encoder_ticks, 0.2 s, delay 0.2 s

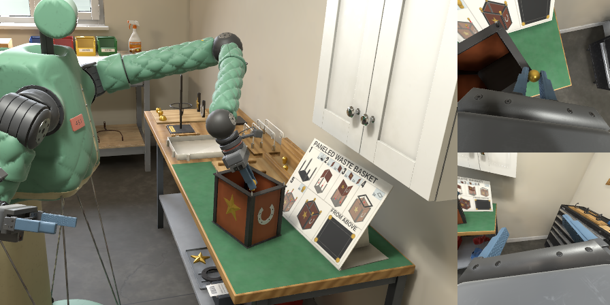R joints -19 19 78 144 86 -69 137, 346 -628 340, 100 3 -7, 6 -91 42, 110. L joints 106 16 -107 111 -112 73 97, 723 -132 231, 51 -4 -86, -6 -100 1, 22. Torso joints 666. Camera 726 -1422 846, -6 93 -37, 100 8 5
1830,2269,2931,3681,3031,1268,3601,110,3255,2234,830,3311,775,2884,3153,22,666

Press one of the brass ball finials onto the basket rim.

1830,2269,2931,3681,3031,1268,3601,110,3251,2233,827,3311,769,2883,3156,0,666
